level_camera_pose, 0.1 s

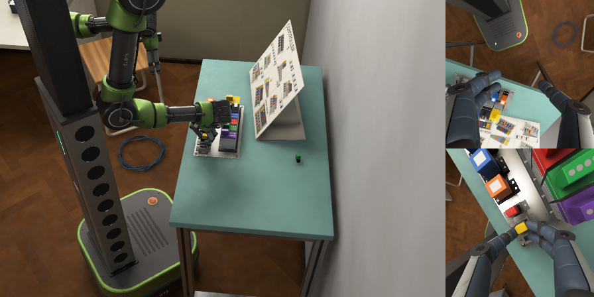R -65 1248 1231, -1 97 26, 86 14 -50, 11, tips 0 -9 145, 12 17 146, -12 21 147. L -251 1103 1469, 6 100 -5, -16 5 99, 61, tips 0 39 146, 12 -39 147, -12 -39 147. Base. Camera 1303, 0 73 68, 100 -1 0
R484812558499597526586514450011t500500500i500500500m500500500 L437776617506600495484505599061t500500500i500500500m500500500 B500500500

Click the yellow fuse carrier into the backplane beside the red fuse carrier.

R483816558499597526586514450000t500514494i500479492
